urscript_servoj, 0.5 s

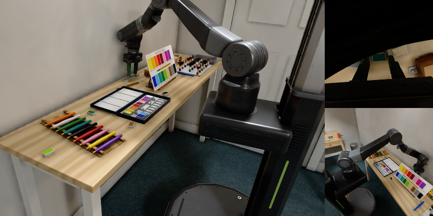R joints 28 74 44 0 59 -6, 654 -389 33, 5 -2 -100, -38 -93 0, 41. Torso joints 480. Base. Camera 98 857 497, 24 -86 -45, -95 -31 7
servoj([0.4902, 1.2848, 0.7689, 0.0077, 1.0356, -0.1073])
rq_move(161)
set_torso([0.480])
set_base([0.000, 0.000, 0.0000])

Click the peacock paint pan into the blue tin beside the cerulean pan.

servoj([0.4898, 1.3055, 0.7588, 0.0079, 1.0264, -0.0983])
